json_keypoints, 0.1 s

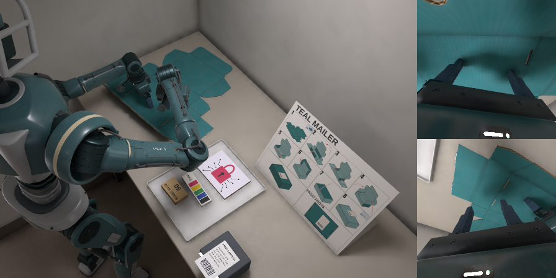R 497 -137 124, 19 3 -98, -45 89 -6, 60. L 534 73 16, 9 -4 -100, 40 92 0, 100. Base. Camera -225 -775 1234, 48 33 -81, 55 -83 -2
{"right": {"points": [473.6, -140.5, 241.7, 514.6, -172.6, 126.4, 478.8, -100.8, 121.7]}, "left": {"points": [523.1, 77.3, 135.1, 557.7, 127.7, 15.6, 509.8, 17.6, 15.7]}, "base": [0.0, 0.0, 0.000]}

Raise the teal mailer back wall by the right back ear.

{"right": {"points": [508.0, -177.4, 225.3, 538.7, -216.5, 108.9, 519.2, -138.6, 105.3]}, "left": {"points": [522.8, 78.4, 126.1, 557.5, 128.4, 6.5, 509.1, 18.6, 6.8]}, "base": [-0.1, 0.0, 0.000]}
